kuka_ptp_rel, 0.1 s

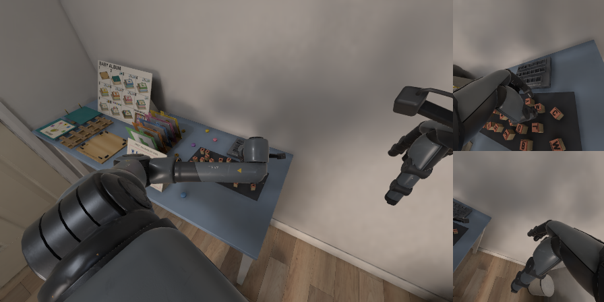R joints 94 67 -55 120 -99 94 -107, 440 -53 382, 0 0 -100, 100 0 0, 96, tips 17 -13 122, 29 106 123, 6 107 125, -18 107 121. L joints 17 53 -41 118 14 -95 96, 524 285 60, -1 0 -100, -68 -73 1, 12, tips 17 -27 124, 25 -66 125, 6 -44 75, -13 -40 66. Torso joints 664. Camera 111 53 621, 53 45 -72, 65 -76 0

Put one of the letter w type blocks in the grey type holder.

L: PTP_REL {A1 -0.16, A2 -0.22, A3 -0.34, A4 -0.49, A5 -0.40, A6 0.49, A7 0.16}
L: GRIP(11.9)
